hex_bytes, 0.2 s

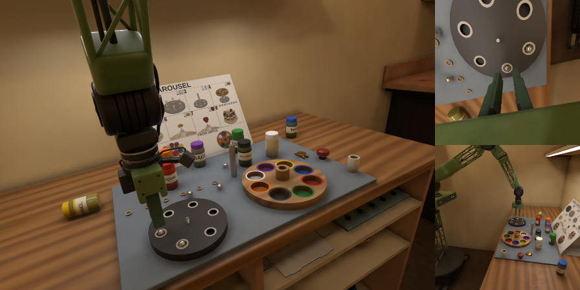R -154 311 369, 0 100 0, 43 0 -90, 21. Base. Camera 372, -4 39 92, 99 11 0

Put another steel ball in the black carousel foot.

800800800800800800CCF8007CD800
